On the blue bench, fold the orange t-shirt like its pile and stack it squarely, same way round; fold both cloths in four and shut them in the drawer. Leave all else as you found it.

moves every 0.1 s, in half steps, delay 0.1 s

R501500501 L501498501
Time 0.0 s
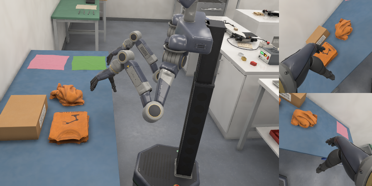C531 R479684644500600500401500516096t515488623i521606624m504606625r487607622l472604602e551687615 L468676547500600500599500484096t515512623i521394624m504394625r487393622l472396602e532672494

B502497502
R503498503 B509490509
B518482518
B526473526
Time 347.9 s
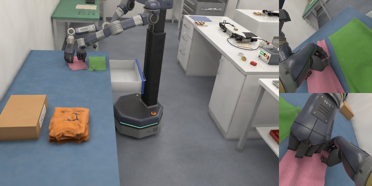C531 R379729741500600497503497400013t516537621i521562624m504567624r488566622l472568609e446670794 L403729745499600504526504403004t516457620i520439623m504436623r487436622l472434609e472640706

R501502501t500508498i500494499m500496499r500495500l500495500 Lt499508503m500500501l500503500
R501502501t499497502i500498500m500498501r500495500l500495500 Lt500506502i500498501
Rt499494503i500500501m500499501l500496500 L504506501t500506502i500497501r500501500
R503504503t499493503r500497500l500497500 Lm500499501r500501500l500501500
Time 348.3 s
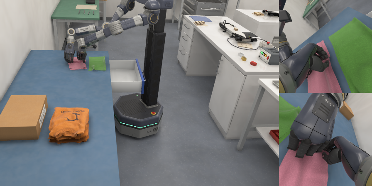C531 R379729741500600496503496400005t516541621i521559623m504563624r487561622l472563609e446670794 L403729745499600504526504404010t515462622i521439624m504436624r487439622l472437609e472640706

Rt499494502r500497500l500497500 Lt500506502i500497501
R503506503t500495502i500501501m500500501 Lt500506502
Rt500494502i500503501m500501501r500501500l500501500 L504506499t500507502i500497501r500499500l500498500
Rt499491502i500506501m500502501r500506500l500506500 Lt500508502i500496501m500498501r500496500l500495500
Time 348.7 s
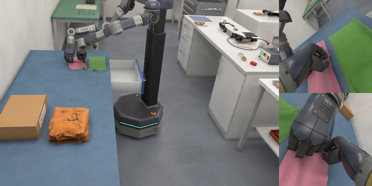C531 R379729741500600496503496400008t516538622i521559624m504563625r487559622l473561609e446670794 L403729745499600504526504404012t515464622i521437624m504436625r487439622l472438609e472640706

R503506503t499489502i500508501m500504500r500508500l500508500 Lt500509502m500498501r500494500l500493500
Rt499489502r500507500 Lt500509502m500498501
R503506503t499489502i500505501m500503500 L503506500t500510502i501497501m500498501
R501506504t500494502r500498500l500498500 Lt500506502m500499501r500502500l500503500
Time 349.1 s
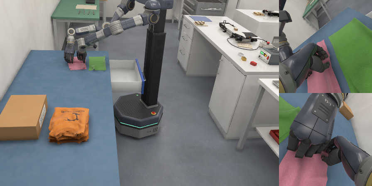C531 R379729741500600496503496400020t515532623i521566625m504567625r487567622l473568609e446670794 L403729745499600504526504404018t515468623i521434625m504434625r487434622l472431609e472640706

R501506504t501503500i500498500m500499500r500495500l500495500 Lt500498500i500502500m500501500r500506500l500506500
Rt501513497i500493498m500496499 Lt501491498i500505499m500503499
R503506503t502521493i499488497m500494498 Lt501487496i499508498m500504498
Rt502521492i499489496m500494498 L503504500t501486496i500508498m500505499l500502500
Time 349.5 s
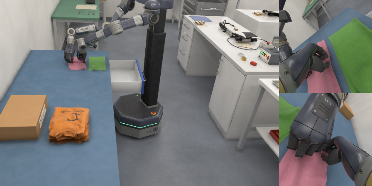C531 R379729741500600496503496400005t516542621i521561624m504564624r487562622l473564609e446670794 L403729745499600504526504403009t516461622i521438624m504437624r487439622l472437609e472640706

Rt502515494i500491498m501495499r500498500l500499500 L503504500t502483493i499510496m500506498
Rt502513494i500491497m501495499l500498500 L503504500t502485494i500509497r500501500l500502500
Rt502513494r500498500 Lt502486494i500510497m500505499r500502500
Rt501515493i499489496m500494498r500498500l500498500 L503504500i500510497
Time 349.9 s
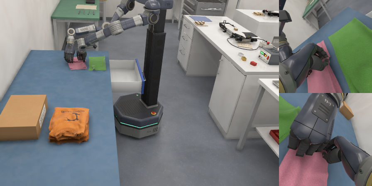C531 R379729741500600496503496400001t517545620i521560624m505562624r487560622l473562609e446670794 L403729745499600504526504403000t516455620i521440624m504440624r487440622l472439609e472640706

R503506500 L503506500t502486494i499511497m501506499r500502500l501502500
Rr500498500 Lr500502500
Rl500499500 Lt502487494r500502500l500502500
Rt502515493 Lt502485494i500511496m500506498r500502500l500502500
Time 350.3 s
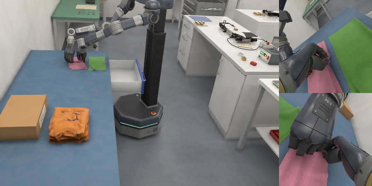C531 R379729741500600496503496400001t516545620i521560624m504561624r488558622l473560609e446670794 L403729745499600504526504404000t516455621i521441624m504441624r487443622l472441609e472640706

Lt502484493i500512496
Li500513496m500506498
Lt502483492r500501499l500501500
R503506503 Lm500507497
Lt502482491i499513495r500502500l500501500
Ri500488496 Ll500501500
Li499514495
Rl500499500
Rm500494498
hold
R501500501500500500500t501516493
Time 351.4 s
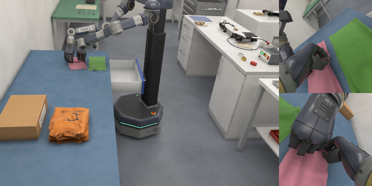C531 R379729741500600496503496400000t517545621i521560624m504561624r488558622l473559609e446670794 L403729745499600504526504404000t516455621i522441625m504442624r487446622l472444609e472640706

R503498500501500501500r500499500 Lm501507498
R506498500504498501500t501513495i499489497m500495499
R506498500t500507497i499492498m500496499 Lt502481491
R506498497t500505498i499493498m500497499l500499500 Lm500507497l500501500
R506500494t500501500i500496499m501498500r500501500l500501500 Lr500501500
